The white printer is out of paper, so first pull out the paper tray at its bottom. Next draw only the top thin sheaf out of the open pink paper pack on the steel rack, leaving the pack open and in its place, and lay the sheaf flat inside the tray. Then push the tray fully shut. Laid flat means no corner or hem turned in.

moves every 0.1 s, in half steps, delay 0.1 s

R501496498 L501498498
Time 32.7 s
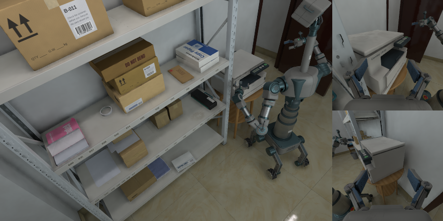C546 R749811723402517495496503600096e826849666 L619821614538507592592503462096e640869520

B497500501
B490500504
B480501509
R501494492 B469501513
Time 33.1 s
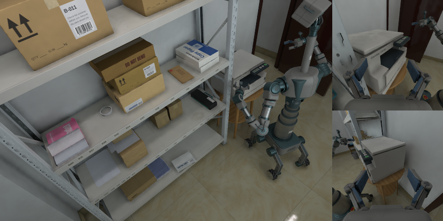C546 R749811722402517494495504600096e826848665 L619821611537507592593502462096e641869518

B459501517
B452500520
B445500524
B439500526
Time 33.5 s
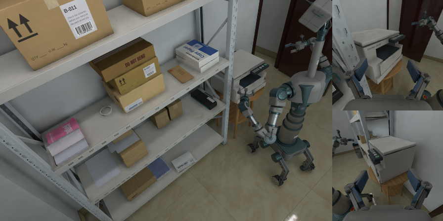C546 R746811705402517489489503599096e827848654 L623821587532507594594503467096e649869498

B434501528
B433501528
B432501529
B434500528
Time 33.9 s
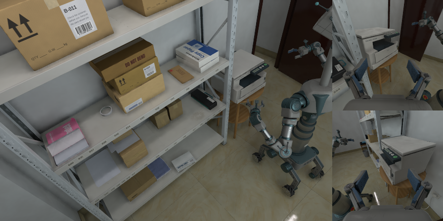C546 R745811678403517481481503598096e830848636 L632821551524507597597503476096e665869466

B436500527
B440500526
B446501523
B453501520
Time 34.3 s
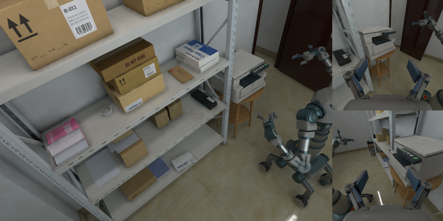C546 R746811654405517473473503596096e834848618 L644821518516507598599503484096e684869435

B461501517
B470500513
B480500508
B491500504
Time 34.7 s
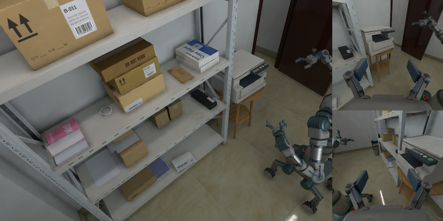C546 R748811640406517469469503595096e837848607 L652821499512507599599503488096e697869416

hold
R499500502
hold
hold
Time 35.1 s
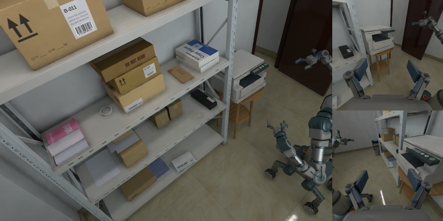C546 R747811640407517468468504595096e838849605 L652821499511507599599503489096e699869414

hold
hold
L496508516500498506478
L491522535501498515500
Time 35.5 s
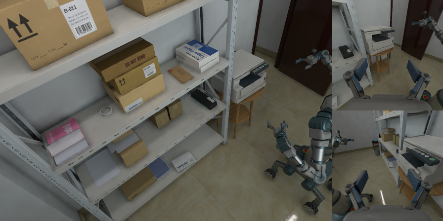C546 R748811639407517468469503595096e838849605 L652821499511507599599503489096e699869414

L484534558499496523500
L476544572498494532500
L476548579500494534500
L475550580500494534500
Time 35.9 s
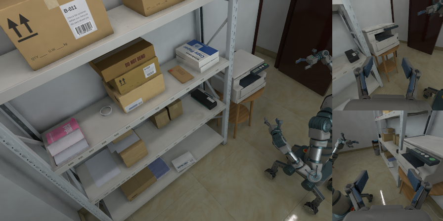C546 R748811639407517468469503595096e838848605 L648830513507509599597522491074e696872419

L475550580499494536500e478526545
L475550580499494536500
L475550580498492533500
L475550580498492533500
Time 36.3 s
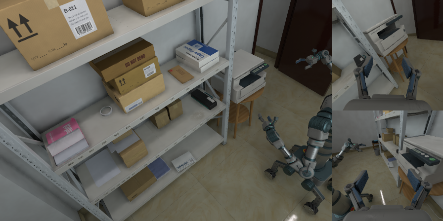C546 R748811639407517468469503595096e838848605 L643842531501511599588546494074e691877428

L473550580500492534500
L473550580499492536500
L475550580497494535500
L475550580498494533500
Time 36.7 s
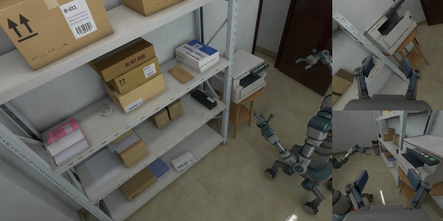C546 R748811639407517468469503595096e838848605 L638853550494511599574568497074e688882439

L473550582500492534500
L473550582500492534500
L474552582498494533500
L475552580498494533500
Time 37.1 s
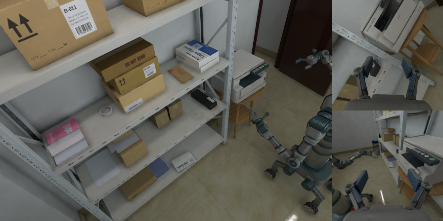C546 R748811639407517468469503595096e838848605 L633865568487509599554584500074e685886452

L475550580498492533500
L473550582500492534500e486504570
L473552582499494536500
L474552582498494533500
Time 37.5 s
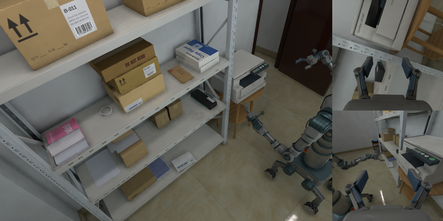C546 R748811639407517468469503595096e838849605 L627876586481505598531595501074e682887465

L475550580498492533500
L475548574498492532500e493490583
L476542562496494526500e515496588
L482532547497496518500e522496577
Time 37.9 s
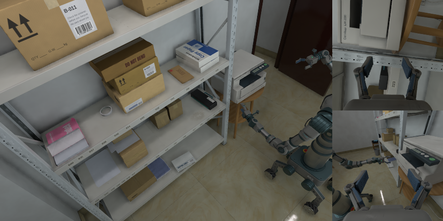C546 R748811639407517468469503595096e838848605 L622887603477501597507600501074e677885480

L491518524498498510500e512496546
L497504507500498504500e504496519
L499498497e499498504
Le499498504
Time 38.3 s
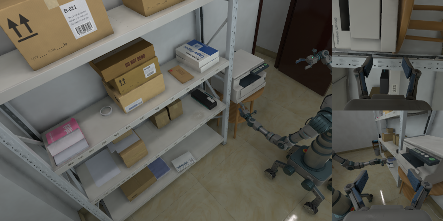C546 R748811640407517468468503595096e838849605 L621890609475500597499600500074e681884490

hold
hold
L495498524
L491500550
L489500560499500497500
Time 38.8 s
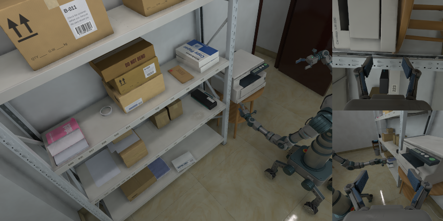C546 R748811639407517468469503595096e838849605 L621890610475500597500600500074e680884492

L490502552
L491498539
L494498526
L496496511500498500500
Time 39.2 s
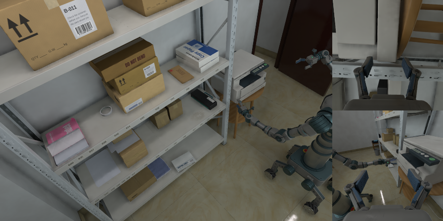C546 R748811640407517468468503595096e838848605 L619891622475500597500600500074e680878506

hold
hold
L501496496500500500460
L501496498500500500460
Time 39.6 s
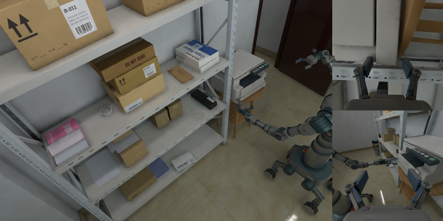C546 R748811639407517468468503595096e838848605 L618891624475500597500600500074e680877508

L501496498500500500460
L499496497500500500460
L500500500498500499460
L498500499500500500490
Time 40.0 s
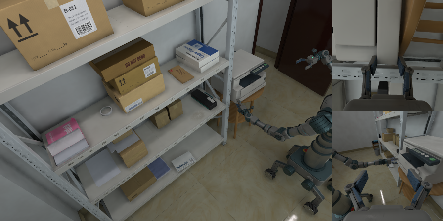C546 R748811639407517468468503595096e838848605 L618891624475500597500600500052e680877508

L500500500500500500490
L500500500500500500490
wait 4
L501500498
L503500493
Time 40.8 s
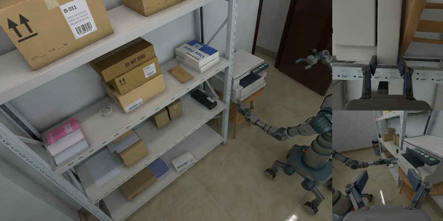C546 R748811639407517468468503595096e838848605 L618891624475500597500600500052e680877508

L512500479
L529500458
L546502432498502499490
L554502422498502499490
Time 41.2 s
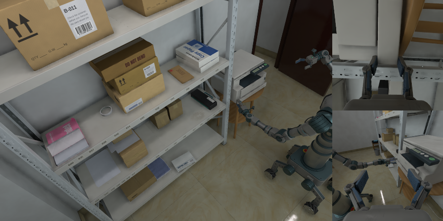C546 R748811640407517468468504595096e838849605 L621890620474500597500600500050e681880503

L555502418500502500490
L558502417
L560500416
L560500418
